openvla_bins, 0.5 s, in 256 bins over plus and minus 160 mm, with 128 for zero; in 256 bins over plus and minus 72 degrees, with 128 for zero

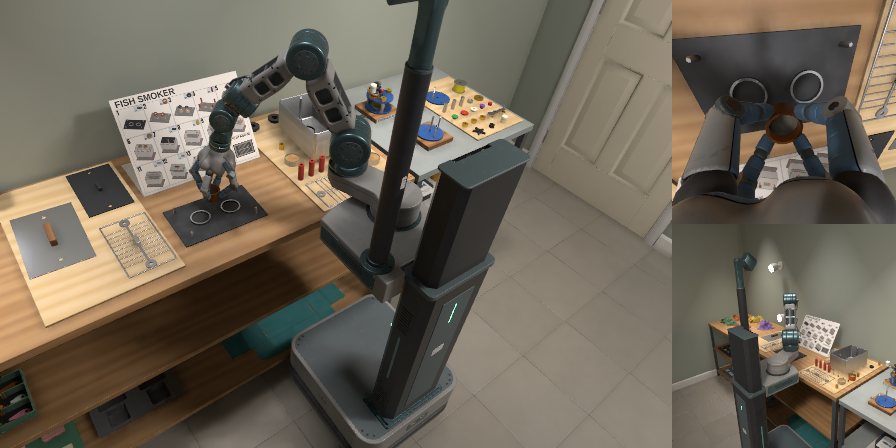R -372 -105 1497, -29 70 65, -93 -36 -2, 44, tips 0 -31 157, 31 0 157, 0 31 158, -31 0 157. Base. Camera 1063, 9 -73 -68

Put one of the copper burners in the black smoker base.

108 161 113 129 127 129 46 128 128 128 128 128 128 128 128 128 128 128 128 128 128 128
